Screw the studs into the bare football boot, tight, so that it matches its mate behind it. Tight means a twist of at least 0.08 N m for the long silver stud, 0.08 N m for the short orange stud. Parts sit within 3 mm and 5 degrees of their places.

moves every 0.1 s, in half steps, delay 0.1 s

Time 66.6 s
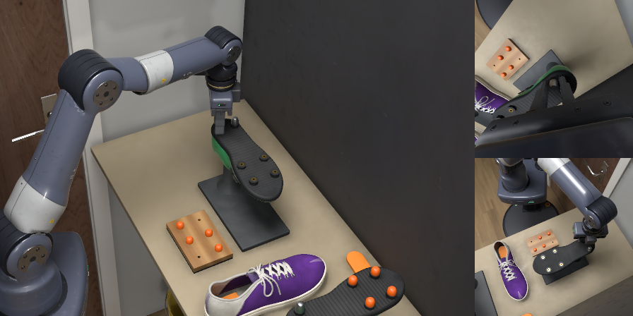C544 R501810593501600500479500598025e440732536

R498500498500382500500
R498498498500380500500
R498498498500380500500
R498498498500378500500
R498498498500378500500
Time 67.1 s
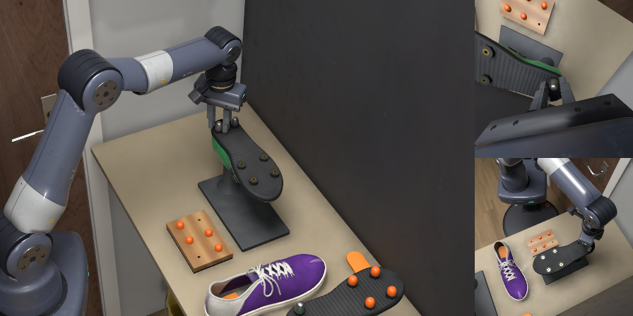C544 R501810593501600500403501525025e440732536

R498498498500380500500
R498498498500382500500
R498498498500378500500
R498498498500378500500
R498500498500380500500
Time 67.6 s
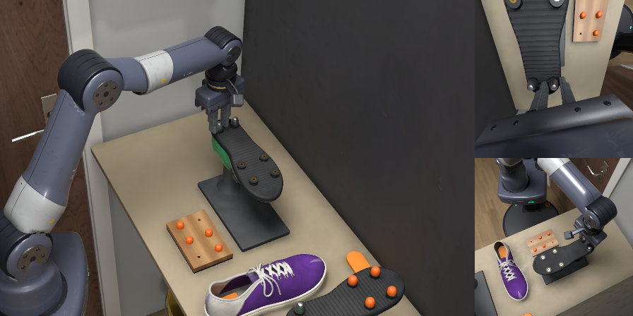C544 R500810593500600500436500423025e440732536

R498500498500390500475
R498498498500430500500
R498498498500482500500
R500498498500544500500
R500498498500594500500
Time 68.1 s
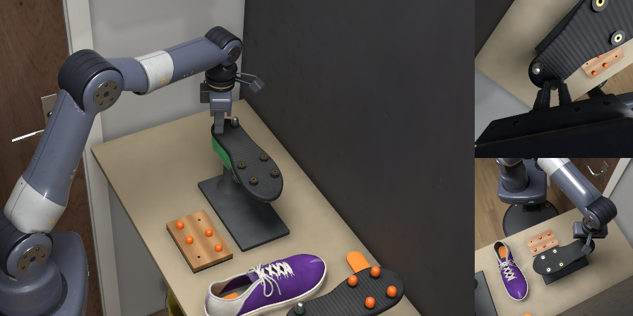C544 R500810593500600500506500400017e440732536

R500498498500616498500
R500498498500620498500
R498498498500620500500
R498498498500622500500
R498498498500620500500
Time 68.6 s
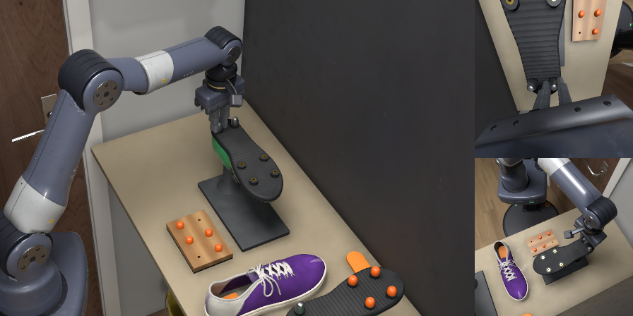C544 R500810593500600500419500442017e440732536

R498498498500620500500
R498498498500620500500
R498498498500620500500
R498498498500618500500
R498498498500620500500
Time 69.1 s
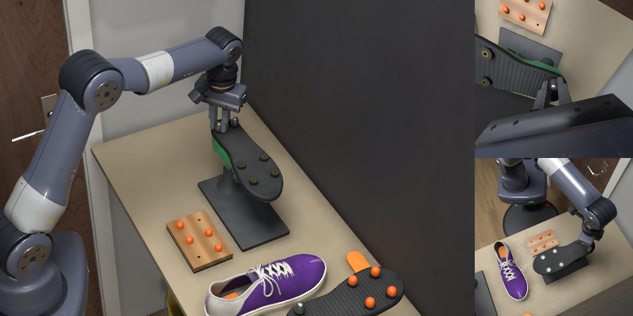C544 R501810593500600500412500548017e440732536

R498496498500622500500
R497496497500620500500
R497496497500620500500
R497496497500620500500
R497496497500620500500
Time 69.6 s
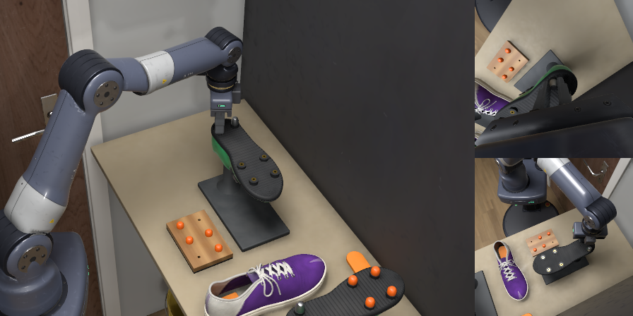C544 R501810593500600500506500600017e440732536

R498496500500618500500
R498496500500620500500
R498496500500620500500
R498496500500620500500
R498496498500620498500
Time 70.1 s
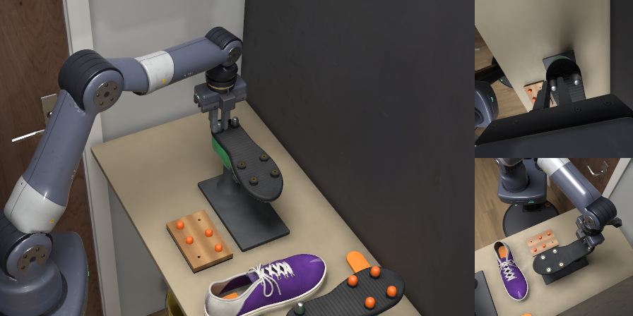C544 R501810593500600500592500538017e440732536

R499498496500622498500
R499498496500614500500
R498498498500572500500
R498498498500526500500
hold
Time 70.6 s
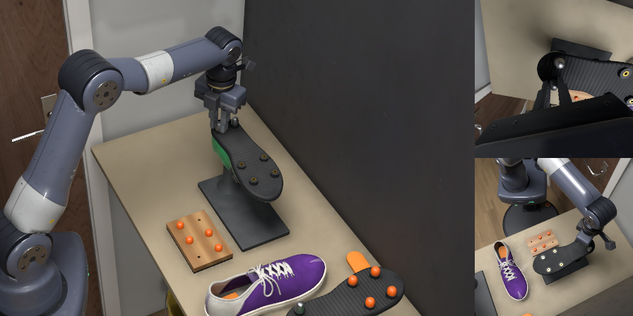C544 R501810593501600500584500446017e440732536

hold
R498498498500500500510
R498498498500500500508
hold
hold
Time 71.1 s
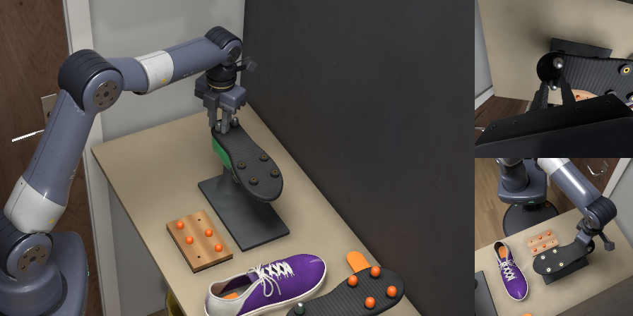C544 R501810593501600500583500444025e440732536

R498496498
R498488498
R495480493502496500500
R480472469505484495500
R466472441506468489500
R461488416511448478500
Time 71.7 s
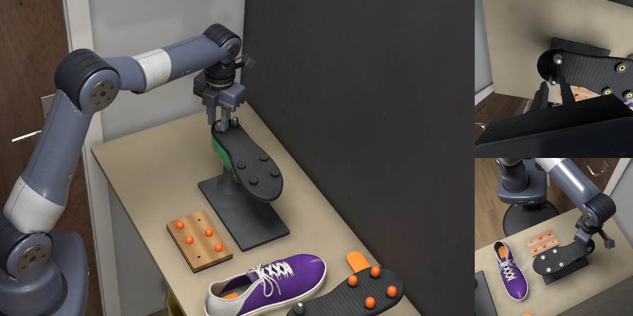C544 R499806591502600501585499448024e437729533

R465510406513430468500
R474522411508420465500
R486526423499416467500
R495526436490416471500
R502526441483416474500
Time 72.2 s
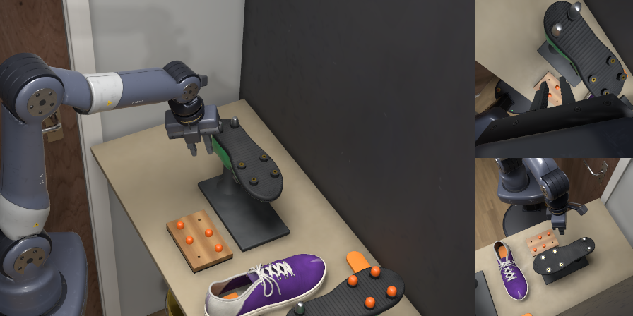C544 R492809567524596517595473516024e415717510

R505528448476416478500
R507528450473416482500
R510530453471416483500
R514534454470416485500
R518538455469416491500
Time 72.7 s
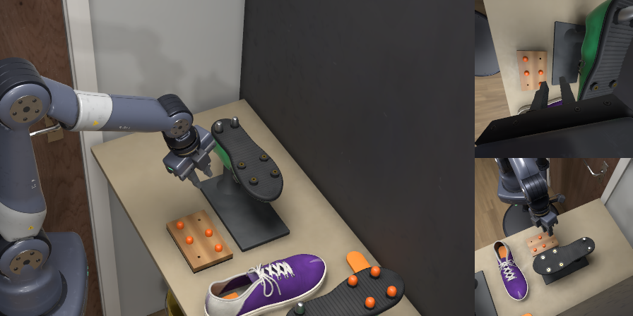C544 R494816555528595517555470578024e414717508

R520542455467418499500
R522550456468418507500
R523560458470420516500
R526572463475426523500
R525580469480438524500
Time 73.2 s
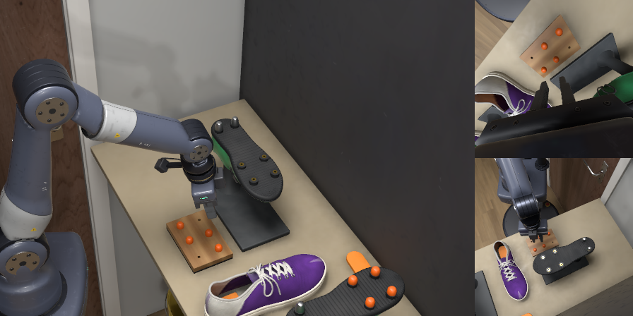C544 R499829543516598507483495598024e427720512

R515570479488456518500
R506554489496470509500
R501530496499484504500
R498512498
R498502500
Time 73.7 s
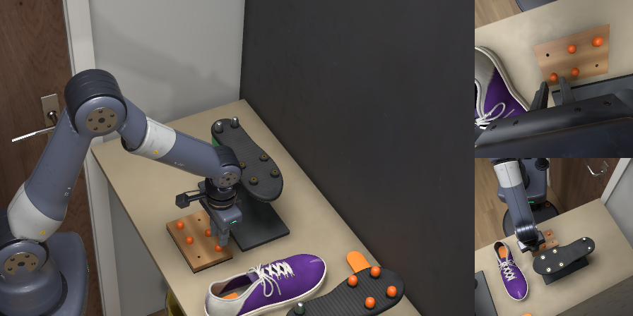C544 R503846538500600500448500585024e445728516

hold
hold
R498498498500498500500
hold
hold
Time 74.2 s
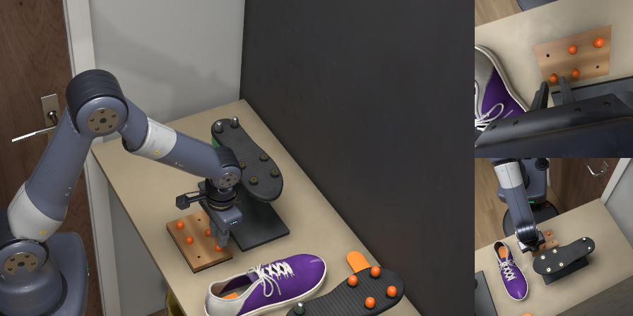C544 R503846538500600500447500585024e445728517

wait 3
R500510500
R500522498
R498530498
R498530498
R498522500
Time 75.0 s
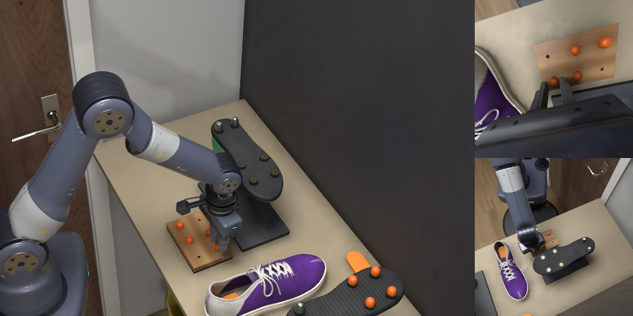C544 R503851538500600500447500585024e448730517

R498512500500500498475
hold
hold
hold
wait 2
R498488498
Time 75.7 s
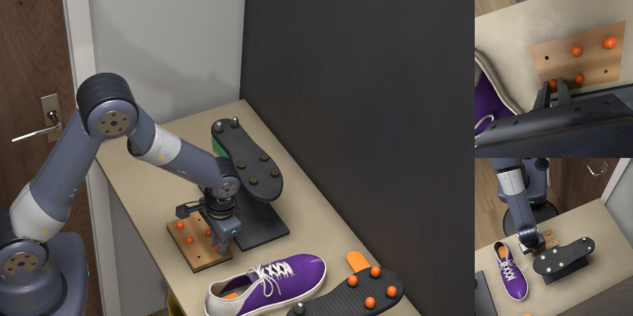C544 R503854539501600500447500585016e450731518

R498472498500496498500
R500438498502478490500
R500406500504456482500
R502388500502432470500
R503390503500412461500
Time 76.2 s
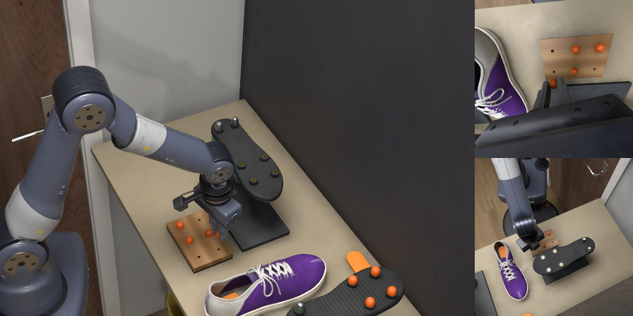C544 R504835539514599504423508564016e434722513

R505404503492402461500
R509418504482400468500
R511426506474398476500
R512430509469396483500
R516432510468396487500
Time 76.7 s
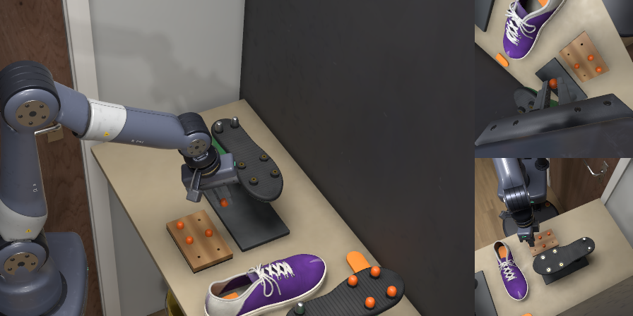C544 R506814540532594511407533484016e418717507

R520434512467396491500
R525432516465394499500
R534434524466396507500
R550444535470402518500
R564456545472408527500
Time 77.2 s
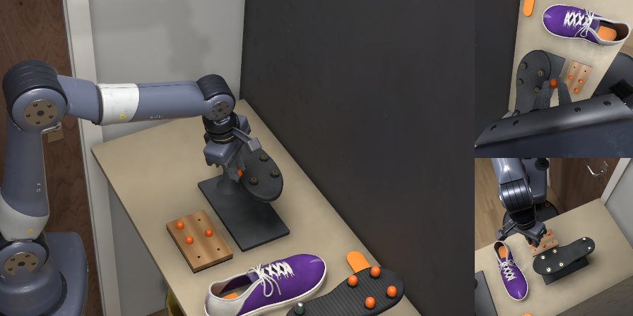C544 R515795547519598508473513405016e426720510

R575486551478422526500
R577522551486438519500
R563542542493460513500
R541548527499484506500
R520534512500496500500
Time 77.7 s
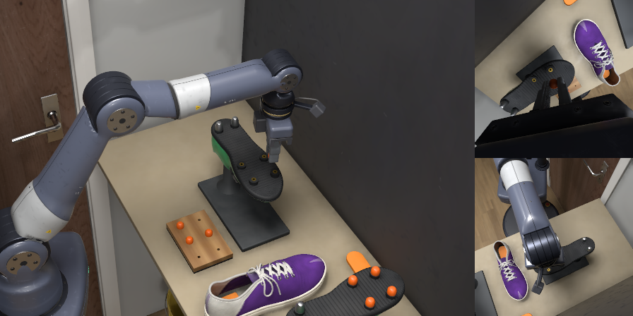C544 R531798558500600500519500402016e452734522

R505518503
R498506500
hold
hold
R498498498
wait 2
R498506498
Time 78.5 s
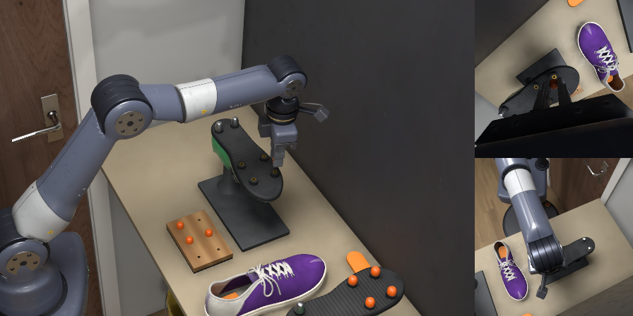C544 R533802559500600500520500402016e455737524

R497514497
R497520497
R497520497
R498520498
R498516498
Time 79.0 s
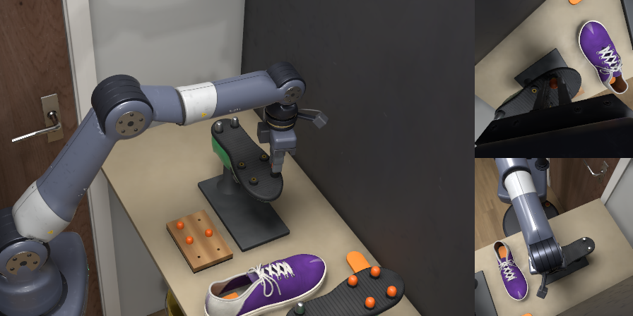C544 R533807559500600500520500402016e455737524

R498510498
R498504498502508498500
R498500500500546498500
R498500500500588500500
R498500498502608500500
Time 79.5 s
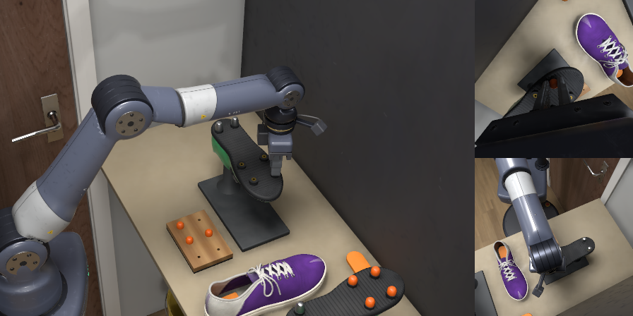C544 R533809559501600500497500400016e455737524

R498500498500612500500
R498500498500610500500
R498500498502612500500
R498500498502612500500
R498500498500614500500
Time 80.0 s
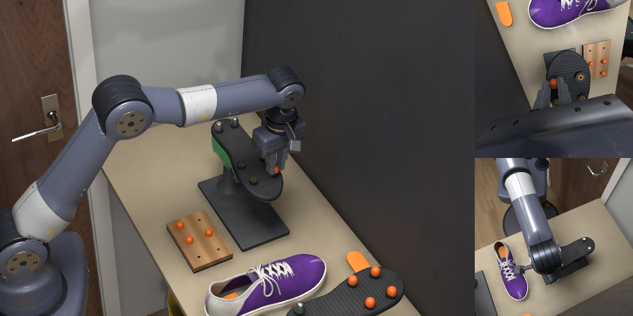C544 R533809559500600500413500451016e455737524

R498500498500614500500
R498500498500610500500
R498500498500612500500
R498500498500612500500
R497500497500612500500
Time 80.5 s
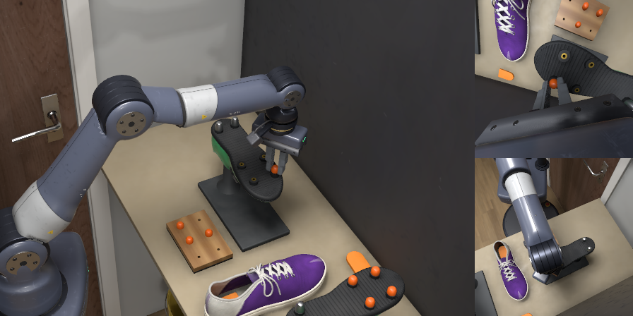C544 R533809559500600500421500561016e456737524

R497500497500610500500
R497500497500614500500
R497500497500610500500
R496500499500612500500
R496500499500612500500
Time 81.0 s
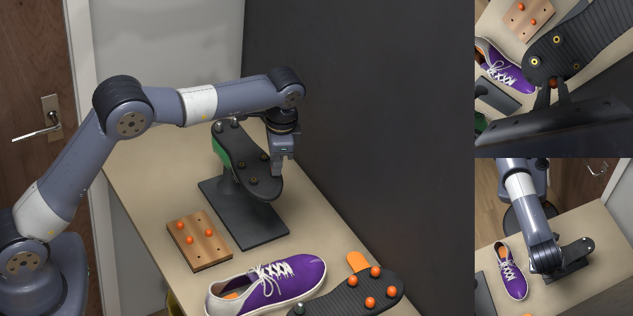C544 R533809559500600500502500600016e455737524

R496500499502610500500
R498500500502612500500
R498500500500614500500
R498500500500612500500
R498500500500612500500
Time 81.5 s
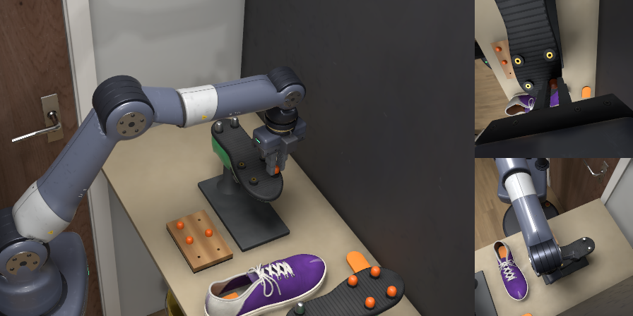C544 R533809559500600500587500549016e456737524

R498500500500610500500
R498500500500610500500
R498500500500612500500
R498500500500614498500
R498500500500604498500
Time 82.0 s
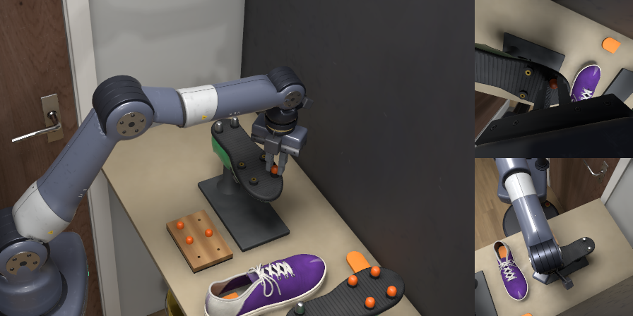C544 R533809559500600500586500449016e456737524

R498500500500566500500
hold
hold
hold
R498498500500500500510
R498498500500494500509
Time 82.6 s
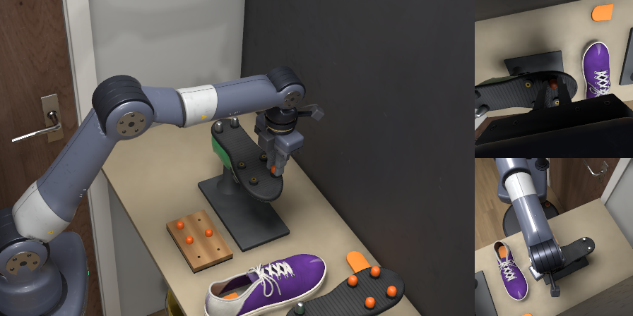C544 R533809559500600500560500420016e456737524

R498498498500452500500
R498498498500406500500
R498498498502384500500
R498498498502380500500
R498498498500380498500
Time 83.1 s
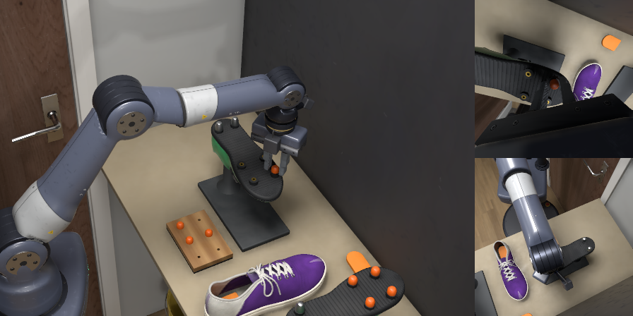C544 R533809559500600500594500466025e456737525

R498498498500380498500
R498496498500380500500
R498498498500380500500
R498498498500378500500
R498498498500380500500
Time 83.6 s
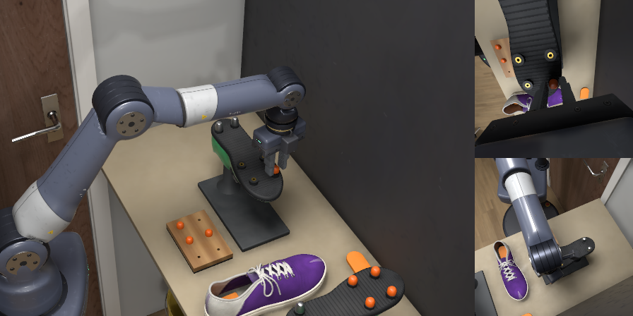C544 R533809559501600500572499570025e455737524

R498498498500380500500
R497498497500380500500
R497498497500380500500
R498498498500378500500
R498498500500380500500
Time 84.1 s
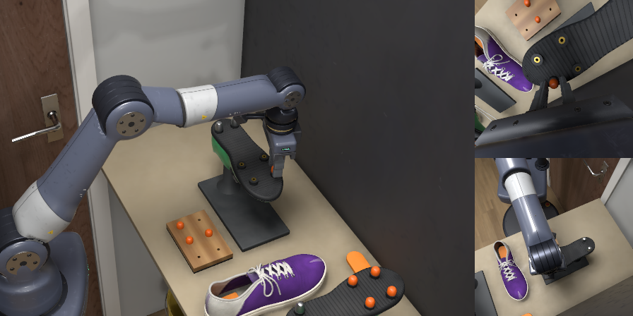C544 R533809559500600500469500595025e455737524

R498498500500382500500
R498498498500378498500
R498500498500380498500
R498498498500382500500
R498498498500380500500
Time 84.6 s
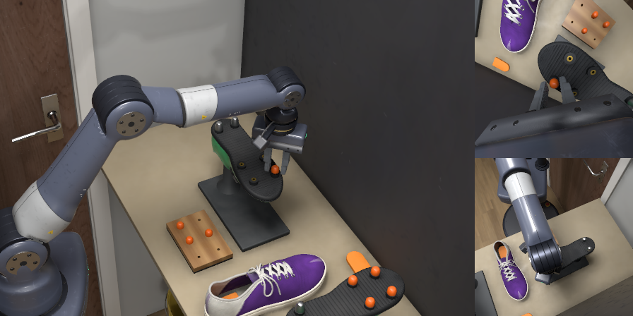C544 R533809559501600500401501512025e455737524

R498498498500380500500
R497498497500386500475
R497498497500426500500
R498498498500480498500
R498498498500544498500
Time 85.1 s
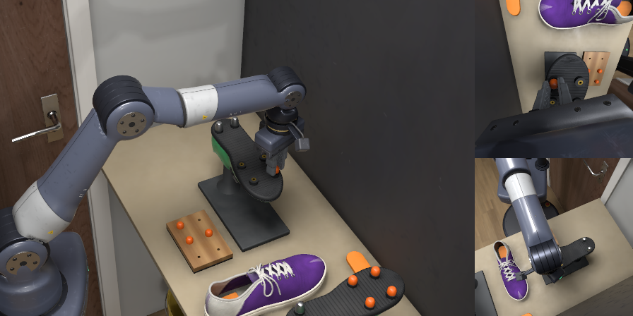C544 R533809559500600500434500425017e456737524

R498498498500594500500
R498498498500618500500
R498498498500620498500
R498498498500620500500
R498498498500620500500
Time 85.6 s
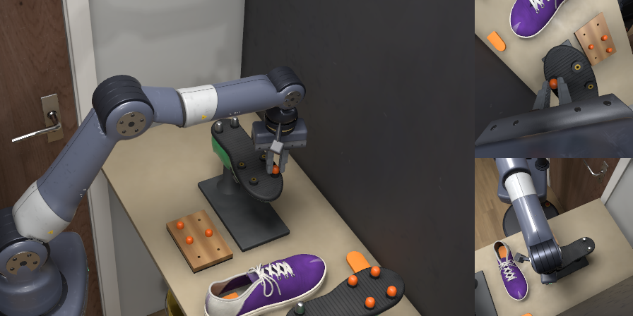C544 R533809559500600500400500494017e455737524

R498498498500622500500
R498498498500620500500
R498498498500620500500
R498498498500620500500
R498498498500620500500
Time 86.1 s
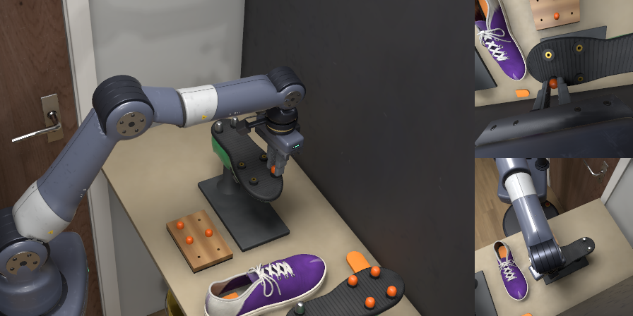C544 R533809559500600500451500587017e456737524

R498498500500618500500
R498498500500618500500
R498500500500622500500
R498500498500620500500
R498500498500622500500
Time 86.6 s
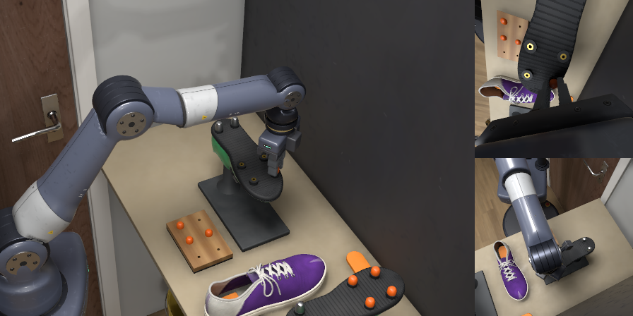C544 R533809559500600500557500582017e456737524

R498500498500620500500
R498500500500622500500
R498500500500618500500
R498500500500620500500
R498500500500620500500
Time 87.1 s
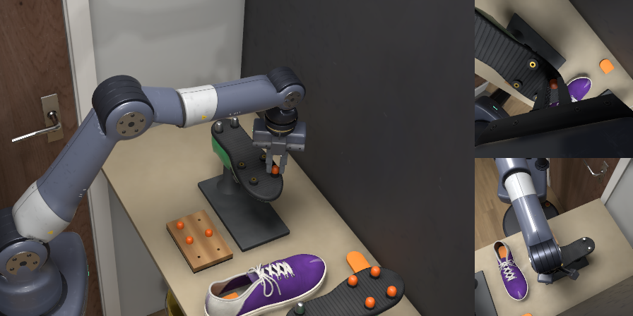C544 R533809559500600500599500483017e455737524

R498500500500612500500
R498500500500572500500
hold
hold
hold
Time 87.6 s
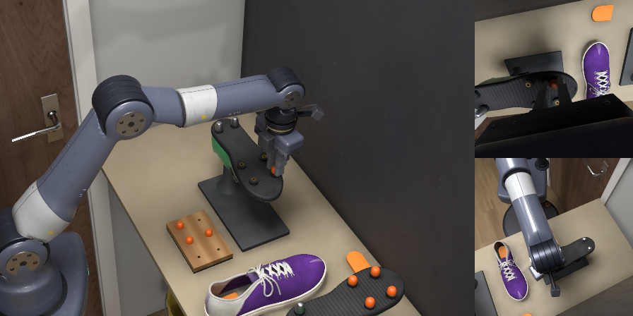C544 R533809559501600500560500420017e455737524

R498500498500500500510
R498500498500494500508
R498500498500452500500
R498498498500406500500
R498496498500384500500
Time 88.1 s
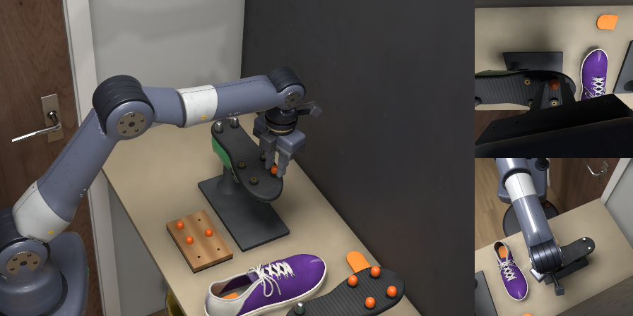C544 R533809559500600500577500437025e456737524

R498496500500380500500
R498498500500378500500
R498498498500380500500
R498498498500380500500
R498498498502380500500
